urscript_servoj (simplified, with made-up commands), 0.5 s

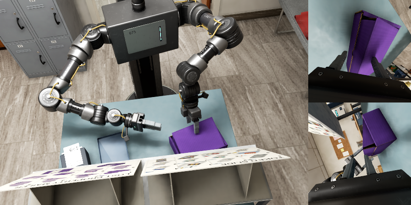R joints 77 48 -101 112 13 -4 -9, 586 -75 143, 49 87 -8, -14 -1 -99, 28. L joints 114 10 -116 94 -62 1 91, 612 81 109, 36 -4 -93, 93 11 36, 73. Torso joints 680. Base. Camera 1203 -175 1279, -55 9 -83, 27 96 -8
right: servoj([1.3424, 0.8309, -1.7692, 1.9604, 0.2227, -0.0714, -0.1562])
right: rq_move(190)
left: servoj([1.9924, 0.1687, -2.0219, 1.6452, -1.0901, 0.0226, 1.5805])
left: rq_move(85)
set_torso([0.680])
set_base([0.000, 0.000, 0.0000])

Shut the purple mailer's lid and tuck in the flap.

right: servoj([1.3432, 0.8305, -1.7697, 1.9601, 0.2230, -0.0716, -0.1590])
left: servoj([1.9460, 0.1713, -2.0159, 1.6130, -1.0894, 0.0867, 1.5569])
set_base([0.000, 0.000, 0.0003])
